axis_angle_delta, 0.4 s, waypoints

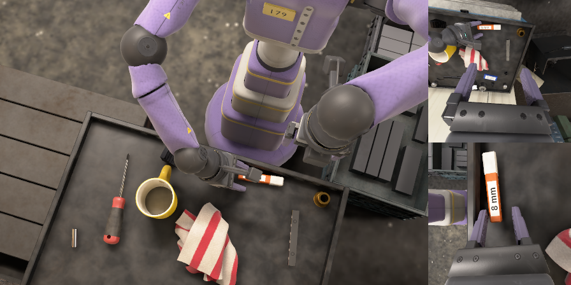R 397 -1 18, -8 60 -80, 99 13 0, 37. L 369 84 320, 0 0 -100, 0 100 0, 68. Camera 557 -18 976, -22 -7 -97, -29 96 0

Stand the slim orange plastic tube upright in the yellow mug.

right position: 0.0 0.0 0.0; rotation: 0.01 0.27 0.96 0.1; gripper: 0.0
left position: 0.0 0.0 0.0; rotation: -0.09 -1.00 0.02 0.1
